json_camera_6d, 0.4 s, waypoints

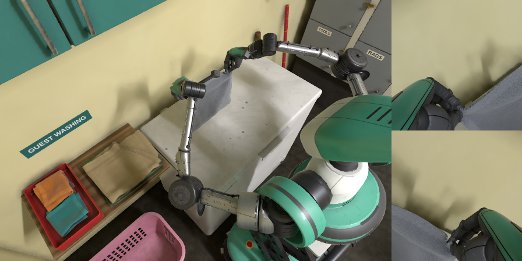R 148 -263 1093, -22 59 77, -65 -68 34, 0, tips 15 47 121, 23 56 126, 4 54 124, -13 50 122, -28 52 109. L -32 -145 1023, 11 37 92, 56 74 -37, 0, tips 17 -52 120, 21 -60 126, 4 -53 124, -12 -51 122, -28 -52 109. Base. Camera 1906, -4 -56 -83
{"right": {"position": [0.148, -0.263, 1.093], "rotation": [-0.730, 0.424, -0.537, -0.646, -0.684, 0.338], "gripper": 0.000, "thumb": [0.015, 0.047, 0.121], "index": [0.023, 0.056, 0.126], "middle": [0.004, 0.054, 0.124], "ring": [-0.013, 0.050, 0.122], "little": [-0.028, 0.052, 0.109]}, "left": {"position": [-0.032, -0.145, 1.023], "rotation": [0.819, -0.559, 0.126, 0.562, 0.741, -0.367], "gripper": 0.000, "thumb": [0.017, -0.052, 0.120], "index": [0.021, -0.060, 0.126], "middle": [0.004, -0.053, 0.124], "ring": [-0.012, -0.051, 0.122], "little": [-0.028, -0.052, 0.109]}, "base": [0.000, 0.000, 0.000]}

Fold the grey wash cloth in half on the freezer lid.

{"right": {"position": [0.148, -0.264, 1.093], "rotation": [-0.730, 0.423, -0.537, -0.646, -0.684, 0.338], "gripper": 0.000, "thumb": [0.021, 0.079, 0.101], "index": [0.019, 0.032, 0.114], "middle": [0.005, 0.045, 0.120], "ring": [-0.013, 0.050, 0.122], "little": [-0.028, 0.052, 0.109]}, "left": {"position": [-0.032, -0.145, 1.023], "rotation": [0.820, -0.558, 0.127, 0.562, 0.742, -0.367], "gripper": 0.000, "thumb": [0.021, -0.079, 0.101], "index": [0.019, -0.035, 0.115], "middle": [0.005, -0.044, 0.120], "ring": [-0.012, -0.051, 0.122], "little": [-0.028, -0.052, 0.109]}, "base": [0.000, 0.000, 0.000]}
